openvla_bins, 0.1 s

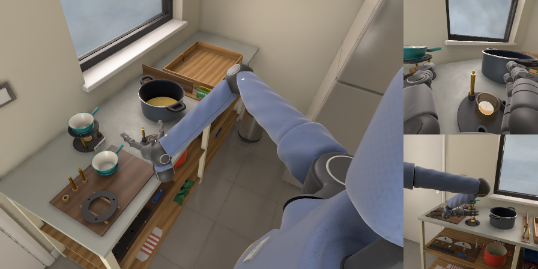R -278 -18 1159, -48 -67 57, 87 -29 39, 152, tips 0 -91 177, 15 90 178, -15 91 179. Base. Camera 1825, 8 -69 -72

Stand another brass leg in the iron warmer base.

121 132 119 127 126 126 227 128 130 128 128 126 128 128 127 128 128 128 128
